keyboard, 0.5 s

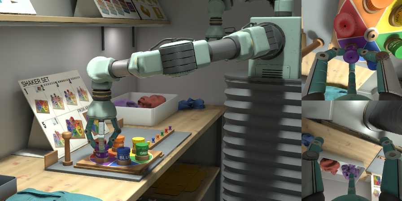R 303 141 2093, 0 100 0, -50 0 -87, 142, tips 0 -82 147, 71 41 147, -71 41 147. L -153 373 1367, -1 100 0, 84 0 54, 34, tips 0 23 144, 21 -14 145, -24 -13 145. Base. Camera 447, 0 16 99, 100 0 0

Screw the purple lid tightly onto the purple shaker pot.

L> e10 x15
